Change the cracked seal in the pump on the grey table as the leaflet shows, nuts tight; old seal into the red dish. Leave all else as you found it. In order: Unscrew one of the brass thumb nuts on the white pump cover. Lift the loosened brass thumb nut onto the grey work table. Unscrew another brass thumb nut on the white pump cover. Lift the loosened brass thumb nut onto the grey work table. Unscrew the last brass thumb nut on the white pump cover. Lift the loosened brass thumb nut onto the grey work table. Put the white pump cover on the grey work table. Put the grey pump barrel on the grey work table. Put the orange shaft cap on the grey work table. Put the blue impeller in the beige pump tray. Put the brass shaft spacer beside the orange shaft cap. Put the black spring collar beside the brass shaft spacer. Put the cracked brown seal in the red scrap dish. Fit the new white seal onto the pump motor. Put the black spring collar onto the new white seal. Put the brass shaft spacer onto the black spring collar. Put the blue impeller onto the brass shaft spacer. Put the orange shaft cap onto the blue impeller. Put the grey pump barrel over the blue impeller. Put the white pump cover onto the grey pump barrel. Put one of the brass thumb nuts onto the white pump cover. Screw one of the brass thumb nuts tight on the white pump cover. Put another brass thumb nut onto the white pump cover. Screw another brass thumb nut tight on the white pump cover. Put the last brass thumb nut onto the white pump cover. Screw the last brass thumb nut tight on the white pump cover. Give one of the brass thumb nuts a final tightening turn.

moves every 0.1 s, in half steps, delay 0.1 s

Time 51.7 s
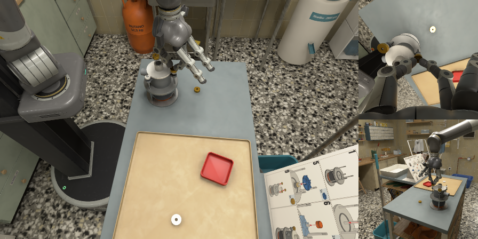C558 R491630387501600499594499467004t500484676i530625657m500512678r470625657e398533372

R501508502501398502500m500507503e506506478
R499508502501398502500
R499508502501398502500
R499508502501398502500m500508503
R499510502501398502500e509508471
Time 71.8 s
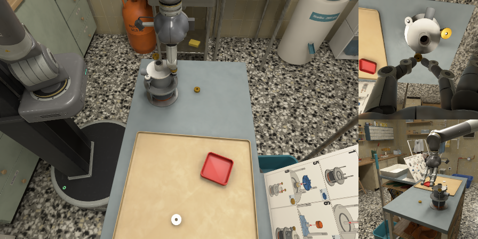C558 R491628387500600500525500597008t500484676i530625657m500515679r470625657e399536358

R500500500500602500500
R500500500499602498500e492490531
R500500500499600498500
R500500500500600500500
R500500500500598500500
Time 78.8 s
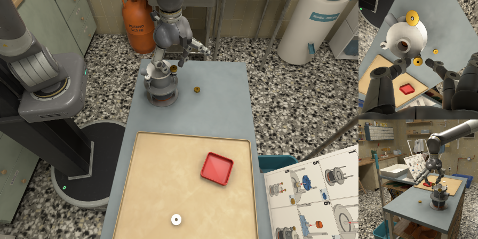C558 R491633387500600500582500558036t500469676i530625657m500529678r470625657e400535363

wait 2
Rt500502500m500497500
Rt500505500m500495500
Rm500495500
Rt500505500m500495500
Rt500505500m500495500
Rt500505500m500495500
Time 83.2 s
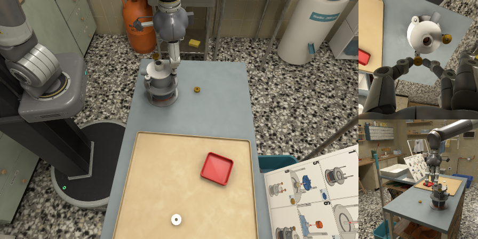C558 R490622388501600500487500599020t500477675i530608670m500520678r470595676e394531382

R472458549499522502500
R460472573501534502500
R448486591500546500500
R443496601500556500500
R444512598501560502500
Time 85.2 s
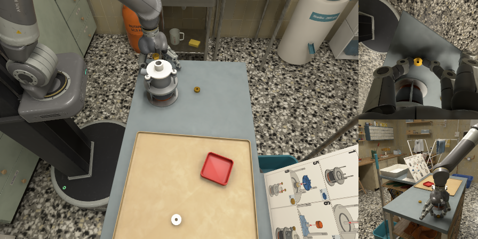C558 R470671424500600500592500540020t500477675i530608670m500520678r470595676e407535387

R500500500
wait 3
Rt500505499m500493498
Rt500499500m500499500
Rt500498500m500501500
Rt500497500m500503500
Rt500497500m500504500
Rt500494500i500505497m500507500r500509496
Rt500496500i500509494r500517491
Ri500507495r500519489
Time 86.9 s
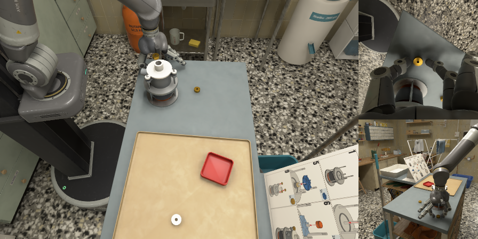C558 R470670424500600500592500540036t500470676i530618663m500529678r470621660e405534387

R499432498i500505496
R501412496i500505496
R502396491
R505388482500518500500i500501499
R505386474501548502500i500501499
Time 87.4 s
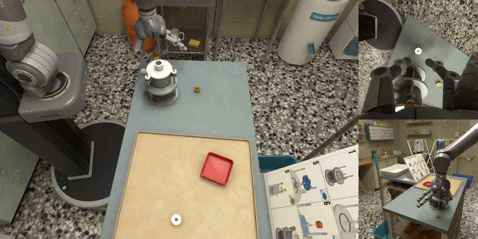C558 R470650422501600500592499540036t500470676i530624658m500529678r470624657e392531388

R509394464501572502500
R512408453499586502500
R514428444499582502500
R515448440501566502500
R511480449501544502500
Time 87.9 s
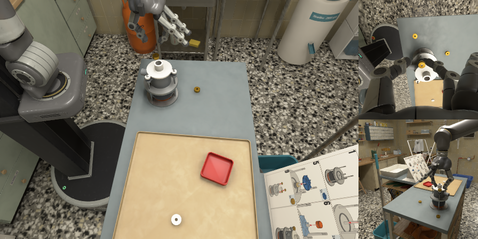C558 R473621410501600500595499470036t500470676i530623658m500529678r470624657e379529388

R506516469499518502500
R505530486498504501500
R501524496
R499512498
R500506500
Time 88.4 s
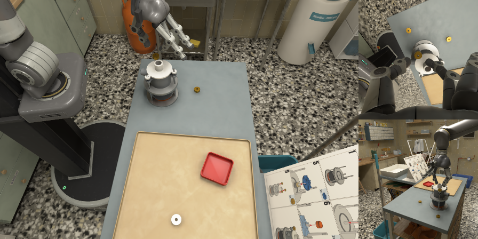C558 R474624404500600500590500457036t500470676i530623658m500529678r470624657e381529387

hold
hold
hold
hold
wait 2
R500502500500538500500t500508500m500491500
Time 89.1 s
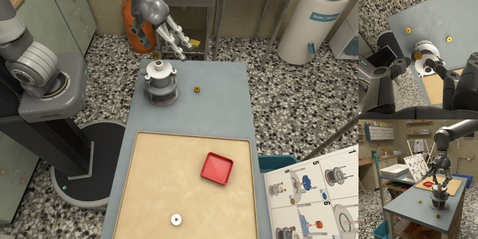C558 R475625404500600500590500457036t500470676i530623658m500529678r470624657e381529387

R500506500500578500500t500512500m500488500
R500508500500590500500t500512500m500488500
R500506500500590500500t500504499i500501499m500493498
R500506500500590500500t500516494i500498501m500475489r500495504
R500506500500590500500t500503499i500501499m500495498r500500501
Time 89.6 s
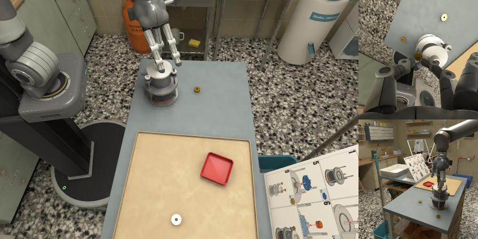C558 R475626404500600500538500408012t500480675i530623659m500516677r470624657e381529387

R500506500500590500500t500516494i500500499m500478490r500496503
R500506500500590500500t500498503i500505495m500508505r500503498
R500506500500588500500t500497501i500504496m500505503r500501499
R500506500500588500500t500498501i500502498m500503502r500496503
R500506500500590500500t500499501i500508493m500504502r500500499
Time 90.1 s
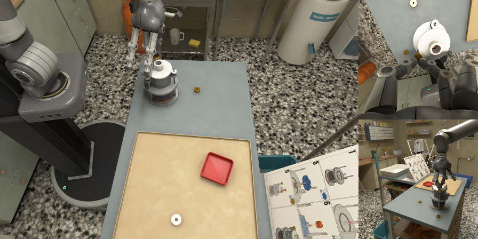C558 R475628404500600500446500416002t500484675i530618662m500510677r470621661e382530387

R500508500500590500500r500505496
R500510500500590500500i500507493r500506495
R500512500500576500500i500502498r500505496
R500510500499510498500m500501500r500504496
R500508500500438500500
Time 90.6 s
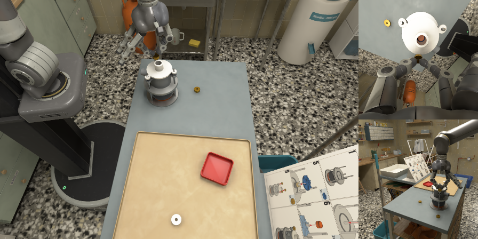C558 R475630404500600500407500463005t500484676i530625656m500513677r470623659e383530387

R500508500500406500500r500502498
R502508499500402500500m500502501
R502508499500402500500m500502502
R502508499500400500500m500503502
R502506499500402500500
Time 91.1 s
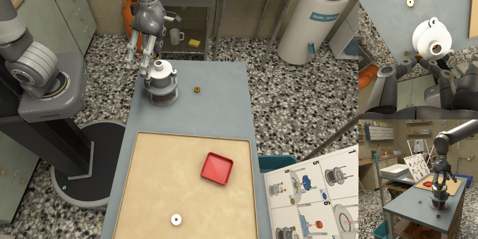C558 R474631404500600500473500404005t500484676i530625657m500512677r470625657e383530387

R502506499500402500500m500503503
R502508499502402499500m500504503
R502508501502402499500
R501508502500402500500
R501508502500402500500m500505503
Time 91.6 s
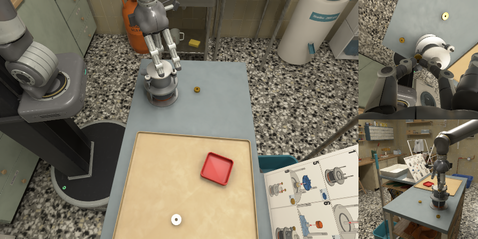C558 R475631404500600500561499421004t500484676i530625657m500512677r470625657e383530387

R501508502501402502500m500506503
R501508502501402502500m500506504
R501508502501402502500m500507504
R499508502501402502500
R499508502501402502500m500508504
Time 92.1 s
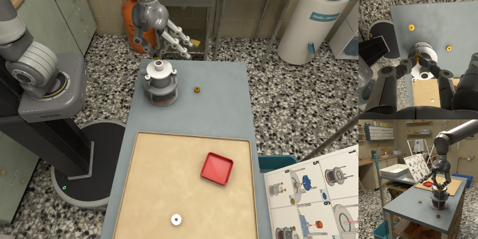C558 R475630404501600499600500502004t500484676i530625657m500512678r470625657e383530387

R499508502501402502500m500508504
R499508502501402502500m500509504
R499510502501402502500
R499510502501402502500m500510503
R498510501501402502500
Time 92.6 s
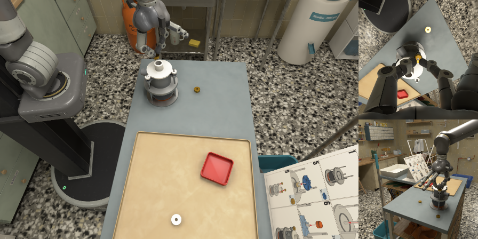C558 R475630404501600500558499581004t500484676i530625657m500512678r470625657e383530387

R498510501499402502500
R498508501498402501500m500511504
R499508502500402500500
R499508502499402502500
R498508501499402502500
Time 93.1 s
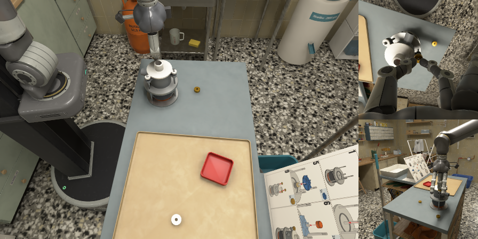C558 R475630404501600500469500595006t500484676i530625657m500513677r470625657e383530387

R496508501499402502500
R496508501500414500500m500510504
R496508501500452500500
hold
R498510499499496502500m500511505
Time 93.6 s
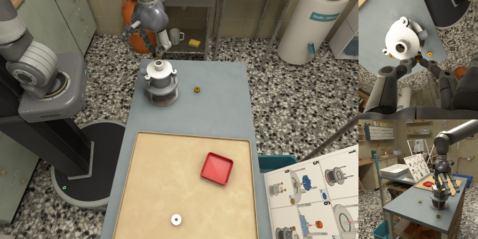C558 R475630404501600500422500563006t500484676i530625657m500513678r470625657e383530387

hold
hold
R496498499500530500500
R496488499500560500500
R498488501500578500500m500505502
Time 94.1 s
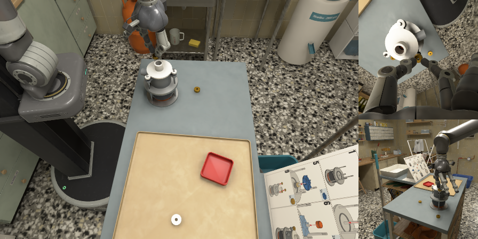C558 R475629404500600500433500574013t500484676i530625657m500520681r470625657e383530387

R502494499500590500500m500494497
R502500499500596500500m500491496
R500500500500596500500
R498500501500594500500
R500500500500594500500
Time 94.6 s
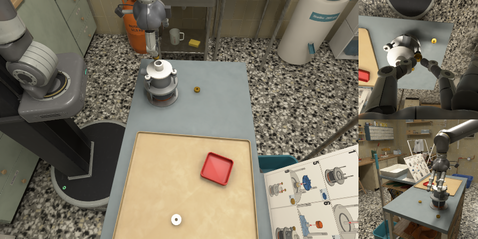C558 R475628404500600500515500599007t500484676i530625657m500515679r470625657e382530387

R500500500500596500500
R500500500500596500500
R500500500500594500500
R500500500500594500500
R500500500500594500500
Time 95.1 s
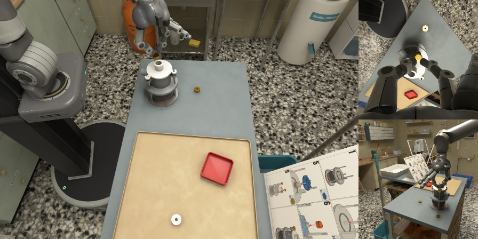C558 R475628404500600500588500547007t500484676i530625657m500514678r470625657e382530387

R500500500500594500500
R500500500500596500500
R500500500500596500500
R500500500500594500500
R500500500499594498500
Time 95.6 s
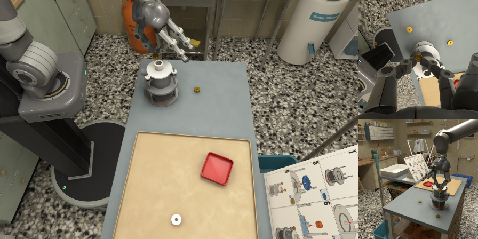C558 R475628404500600500590500457007t500484676i530625657m500514678r470625657e382530387

R500500500499594498500
R498500501500594500500
R500500500500596500500
R500500500500596500500
R500500500500594500500
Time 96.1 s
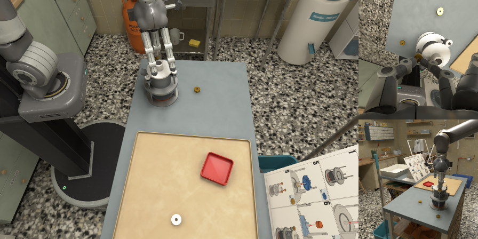C558 R475628404500600500511500401007t500484676i530625657m500514678r470625657e382530387

R500500500500594500500
R500504500500592500500
R500506500500592500500
R500508500500592500500
R500510500500590500500
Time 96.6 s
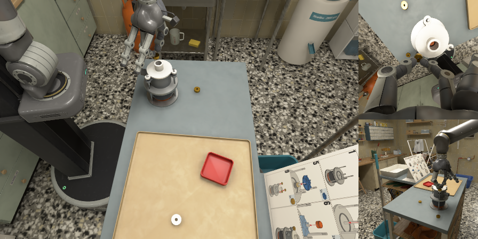C558 R475629404500600500435500424007t500484676i530625657m500514678r470625657e382530387

R500510500500554500500
R500508500499478498500
R500508500500422500500
R500508500500404500500
R502508499500404500500
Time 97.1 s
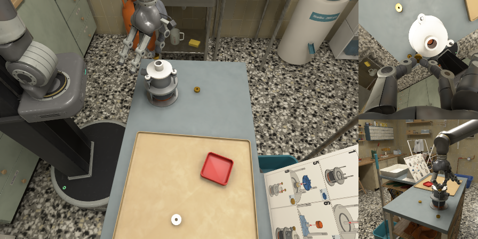C558 R474630404500600500446500416006t500484676i530625657m500513677r470625657e383530387

R502508499500404500500
R502508501500404500500
R502508501500406500500m500501502
R501508502502406499500
R501506502502404499500m500502502
